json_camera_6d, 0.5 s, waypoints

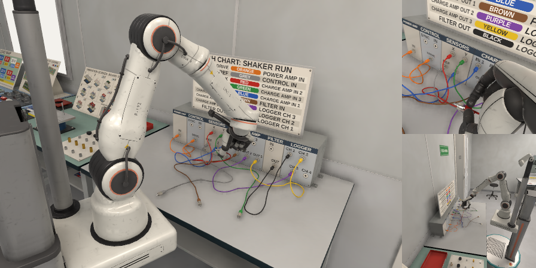R 90 80 1228, -36 75 55, 42 -40 81, 0, tips 24 53 155, 26 79 157, 9 64 89, -14 61 79, -31 60 72. Base. Camera 705, 3 -91 -41
{"arm": {"position": [0.090, 0.080, 1.228], "rotation": [-0.834, -0.525, 0.173, 0.420, -0.399, 0.815], "gripper": 0.000, "thumb": [0.024, 0.053, 0.155], "index": [0.026, 0.079, 0.157], "middle": [0.009, 0.064, 0.089], "ring": [-0.014, 0.061, 0.079], "little": [-0.031, 0.060, 0.072]}, "base": [0.000, 0.000, 0.000]}

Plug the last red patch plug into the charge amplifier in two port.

{"arm": {"position": [0.122, 0.056, 1.243], "rotation": [-0.422, -0.706, 0.568, 0.888, -0.196, 0.415], "gripper": 0.000, "thumb": [0.026, 0.069, 0.146], "index": [0.029, 0.063, 0.148], "middle": [0.009, 0.064, 0.090], "ring": [-0.015, 0.061, 0.079], "little": [-0.031, 0.059, 0.072]}, "base": [0.000, 0.000, 0.000]}
